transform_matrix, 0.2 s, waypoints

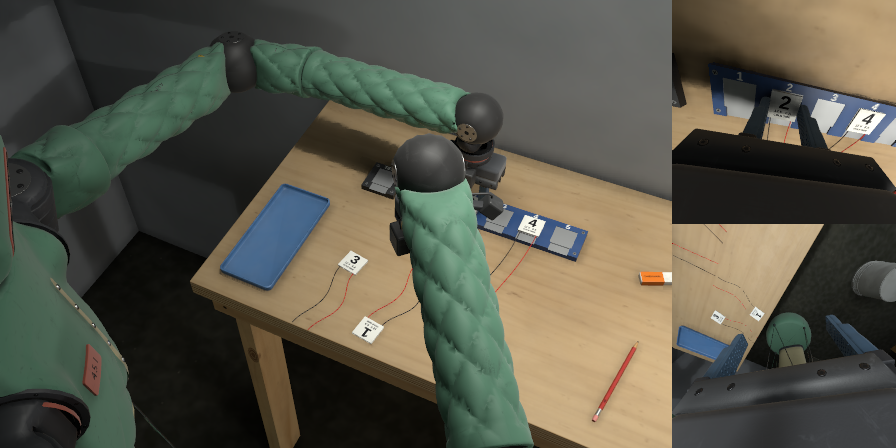R 635 -89 280, 0 0 -100, 0 -100 0, 110. L 855 223 29, 0 0 -100, 71 -71 0, 39. Camera 362 -729 1202, 15 63 -76, 95 -30 -6
right matrix: 1.000 0.000 -0.002 0.635 0.000 -1.000 -0.002 -0.089 -0.002 0.002 -1.000 0.280; gripper: 0.110
left matrix: 0.709 0.705 -0.001 0.855 0.705 -0.709 0.002 0.223 0.001 -0.002 -1.000 0.029; gripper: 0.039

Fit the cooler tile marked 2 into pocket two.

right matrix: 1.000 0.000 -0.001 0.635 0.000 -1.000 -0.001 -0.088 -0.001 0.001 -1.000 0.280
left matrix: 0.703 0.712 -0.006 0.856 0.712 -0.703 0.001 0.221 -0.003 -0.005 -1.000 0.029; gripper: 0.035
